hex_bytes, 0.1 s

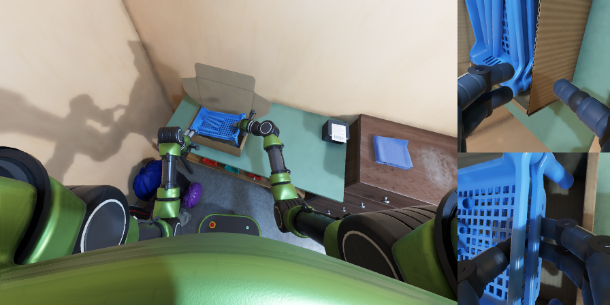R 61 774 529, -21 83 52, 93 34 -17, 1, tips 0 -10 145, 12 8 146, -12 7 146. L -184 757 449, 24 68 69, -22 74 -64, 34, tips 0 26 146, 12 -25 147, -12 -25 146. Base. Camera 1661, 0 90 44, 100 0 0

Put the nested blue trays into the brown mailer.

7D18038746797EC79DFFF8008008008008008008008008008227FD8D07957FC802BE58007DE800800814800800817802800800800
